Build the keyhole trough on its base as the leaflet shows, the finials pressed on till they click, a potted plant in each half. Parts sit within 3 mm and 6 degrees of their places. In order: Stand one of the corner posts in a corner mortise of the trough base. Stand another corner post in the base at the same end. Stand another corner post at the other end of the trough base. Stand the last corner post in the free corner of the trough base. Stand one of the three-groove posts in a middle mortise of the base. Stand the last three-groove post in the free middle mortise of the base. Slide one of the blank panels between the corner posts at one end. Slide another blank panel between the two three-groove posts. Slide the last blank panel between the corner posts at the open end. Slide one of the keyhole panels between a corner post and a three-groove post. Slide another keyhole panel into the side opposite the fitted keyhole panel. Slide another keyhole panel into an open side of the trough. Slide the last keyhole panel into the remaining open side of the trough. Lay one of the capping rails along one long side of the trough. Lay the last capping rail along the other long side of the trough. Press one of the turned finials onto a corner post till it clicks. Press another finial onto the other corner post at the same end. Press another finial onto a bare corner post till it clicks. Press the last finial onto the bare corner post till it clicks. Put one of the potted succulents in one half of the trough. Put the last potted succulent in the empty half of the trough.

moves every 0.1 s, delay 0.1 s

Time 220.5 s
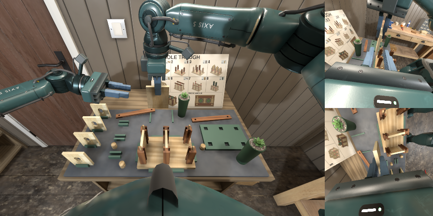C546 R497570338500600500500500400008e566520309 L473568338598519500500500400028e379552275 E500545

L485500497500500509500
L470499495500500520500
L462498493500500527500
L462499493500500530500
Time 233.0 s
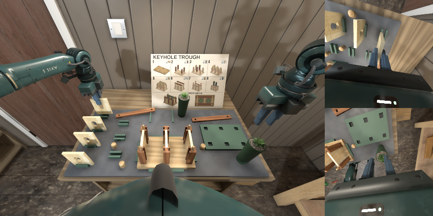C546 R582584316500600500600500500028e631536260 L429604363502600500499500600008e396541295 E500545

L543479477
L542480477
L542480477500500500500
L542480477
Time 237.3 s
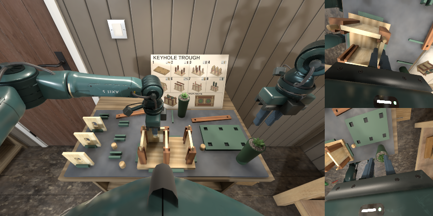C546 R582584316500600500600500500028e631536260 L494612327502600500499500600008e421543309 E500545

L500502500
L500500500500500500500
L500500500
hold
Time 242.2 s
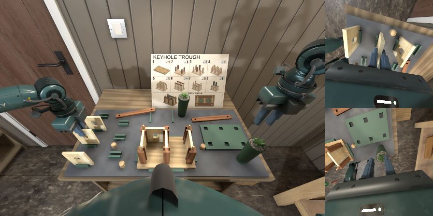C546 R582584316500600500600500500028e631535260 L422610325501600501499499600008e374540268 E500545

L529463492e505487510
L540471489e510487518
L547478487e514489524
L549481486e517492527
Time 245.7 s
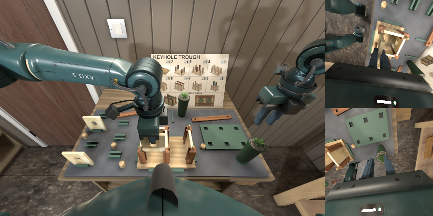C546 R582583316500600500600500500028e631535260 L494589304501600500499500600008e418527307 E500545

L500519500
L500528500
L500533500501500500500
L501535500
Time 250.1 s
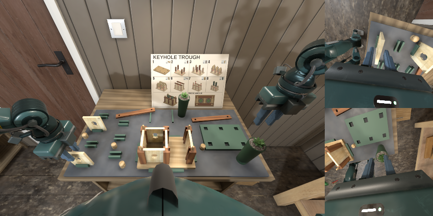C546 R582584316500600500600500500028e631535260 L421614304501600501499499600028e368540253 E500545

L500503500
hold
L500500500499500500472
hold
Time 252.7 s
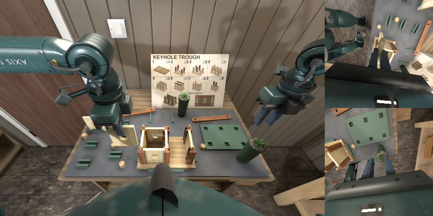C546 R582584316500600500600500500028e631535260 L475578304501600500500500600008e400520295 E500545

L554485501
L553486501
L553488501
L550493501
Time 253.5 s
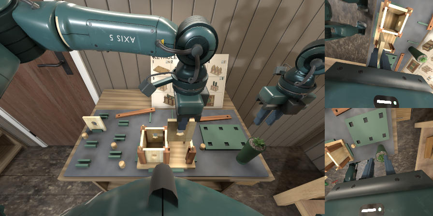C546 R582584316500600500600500500028e631535260 L515574304501600499500501600008e439515308 E500545

L500513500
L499505500501500500500
L500501500
hold
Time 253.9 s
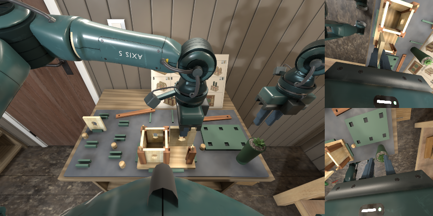C546 R582584316500600500600500500028e631535260 L516581304501600500500500600008e441517309 E500545

hold
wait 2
L500504499
L500508498
L500512499
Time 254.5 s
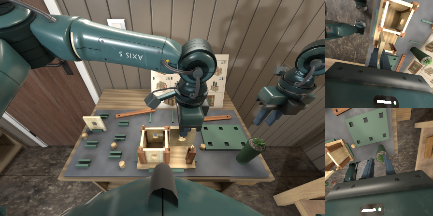C546 R582584316500600500600500500028e631535260 L516581304501600500499500600008e441518309 E500545

L500513500
L500512500
L500510499
L500508500
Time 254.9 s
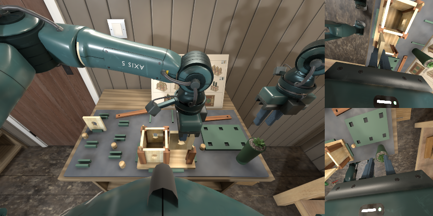C546 R582584316500600500600500500028e631535260 L517586304501600500500500600008e442520310 E500545

L500507500
L500504500499500500500
hold
hold
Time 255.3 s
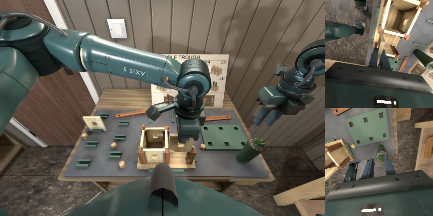C546 R582584316500600500600500500028e631535260 L517589304501600500500500600008e442522310 E500545

hold
L500509500
L500519500
L500528499
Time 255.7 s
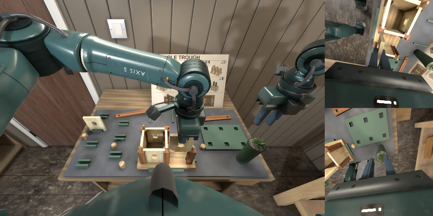C546 R582584316500600500600500500028e631535260 L517591304501600499500501600008e442523310 E500545

L501533499
L501535499
L500532499
L500524499
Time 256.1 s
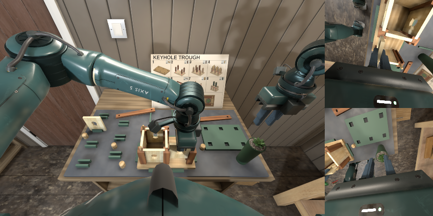C546 R582584316500600500600500500028e631535260 L517604303501600500500500600008e444530311 E500545

L500516499
L500510499
L500506499500500500520
hold
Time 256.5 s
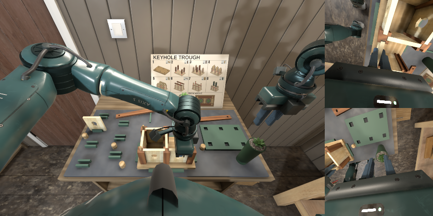C546 R582584316500600500600500500028e631535260 L517612303501600500500500600008e445534312 E500545

L500501499499500500500
hold
hold
hold
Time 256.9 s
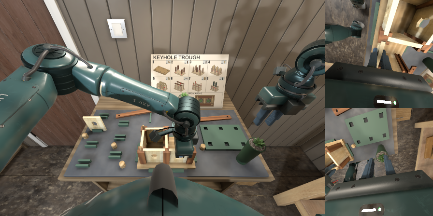C546 R582584316500600500600500500028e631535260 L517613303501600500500500600015e445534312 E500545

hold
hold
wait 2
L497483502
L492467505
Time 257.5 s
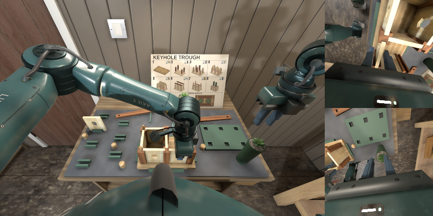C546 R582584316500600500600500500028e631535260 L517613303501600499500501600028e445535312 E500545

L478464510
L464472515
L455483520e452486491
L451493522
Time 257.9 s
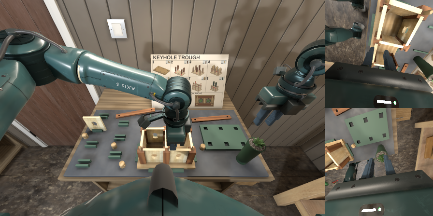C546 R582584316500600500600500500028e631535260 L508599307501600500500500600028e434527310 E500545

L449499522
L448500523
L448501523
L448501523
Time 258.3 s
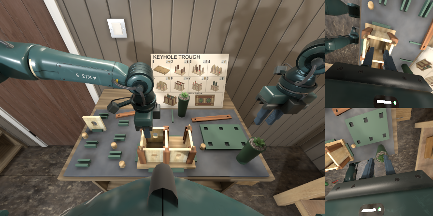C546 R582583316500600500600500500028e631535260 L486597317502600500500500600028e413525304 E500545

L449501522
L449500522e468500478
L448500522500499500500
L449500522
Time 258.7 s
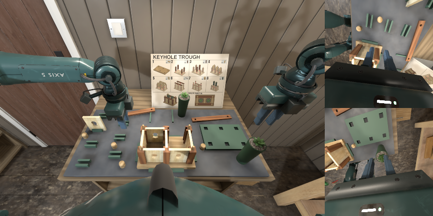C546 R582583316500600500600500500028e631535260 L464597327501600500500500600028e396527295 E500545

L448501523
L448501523
L449501523
L451502522
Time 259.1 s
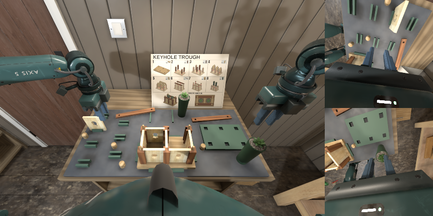C546 R582584316500600500600500500028e631535260 L441598337502600500499500600028e386529286 E500545

L458510518e493503492
L468519514
L482522508
L493520503
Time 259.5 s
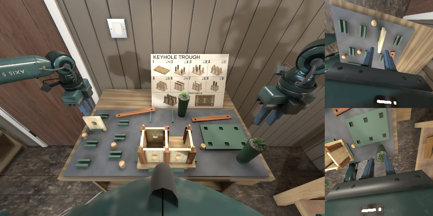C546 R582583316500600500600500500028e631535260 L423602345502600500499500600028e383531283 E500545

L499512501
L500504500
hold
hold
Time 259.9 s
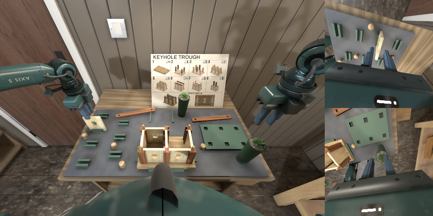C546 R582583316500600500600500500028e631535260 L421607346501600500499500600028e383534283 E500545

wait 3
L501511500
L502521500500501500500
L501522500
L500516500
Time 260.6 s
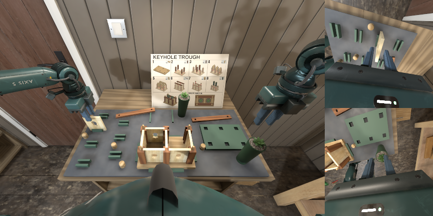C546 R582583316500600500600500500028e631535260 L422612346501600500499500600028e384535284 E500545

L500508500
L500503500
hold
L500501500500500500472
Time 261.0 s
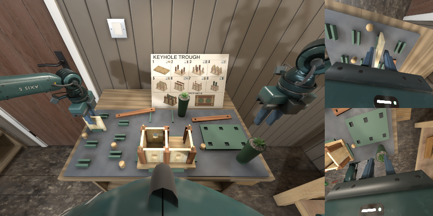C546 R582583316500600500600500500028e631535260 L422616346501600500500500600028e384537285 E500545

hold
hold
hold
hold
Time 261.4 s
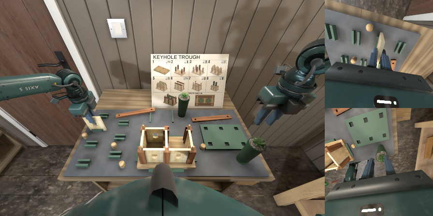C546 R582583316500600500600500500028e631535260 L422617346501600500500500600009e384537285 E500545

hold
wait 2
L500489500
L502477499
L509468498
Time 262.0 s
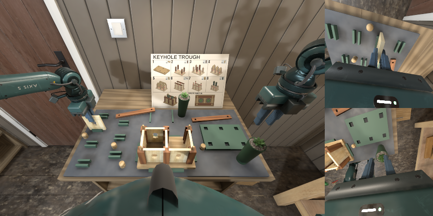C546 R582583316500600500600500500028e631535260 L422613346501600500500500600008e384537284 E500545

L518467496
L532471494e508486508
L543479492e513487513
L548483490e517488516
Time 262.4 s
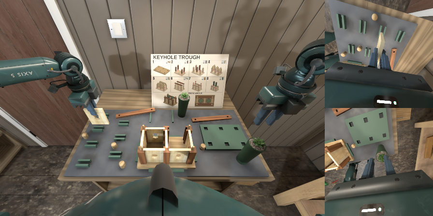C546 R582584316500600500600500500028e631535260 L432601344501600500500500600008e385532285 E500545

L549484490
L549484490
L550484490
L550484490
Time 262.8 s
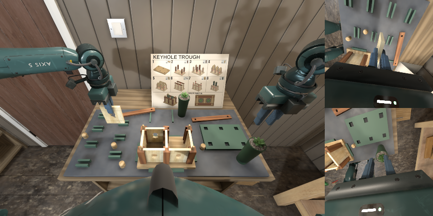C546 R582583316500600500600500500028e631535260 L453593339501600500500500600008e393527292 E500545

L549485491500499500500
L549485491e533488518
L549484491e536487517
L549484490e536489515
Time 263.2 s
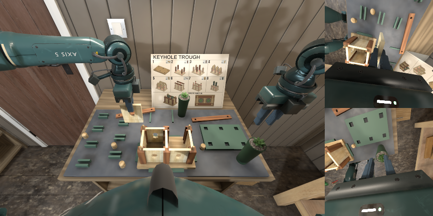C546 R582583316500600500600500500028e631535260 L475587335501600500499500600008e406523300 E500545

L549484490e537490513
L549484491
L549484491
L547485491
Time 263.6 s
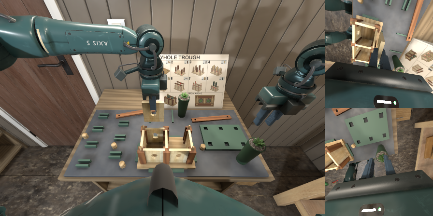C546 R582584316500600500600500500028e631535260 L496580331501600500499500600008e422518306 E500545

L544487491
L537493492
L527501495
L515510497
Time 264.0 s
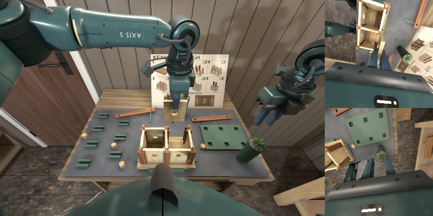C546 R582584316500600500600500500028e631535260 L514576327501600500499500600008e439516308 E500545

L506515499
L501511500
hold
hold
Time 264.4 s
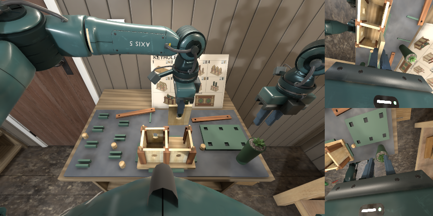C546 R582584316500600500600500500028e631535260 L516581326501600500499500600008e443519309 E500545

L499500500
hold
L500500500
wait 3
L501504500
L501508500500501500500
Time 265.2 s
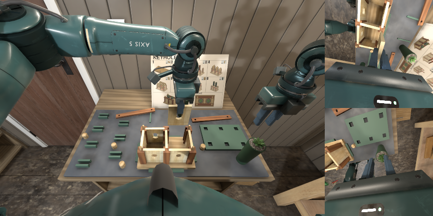C546 R582584316500600500600500500028e631535260 L516581326501600500499500600008e443519309 E500545

L501512500
L501513499
L500512499
L500510500
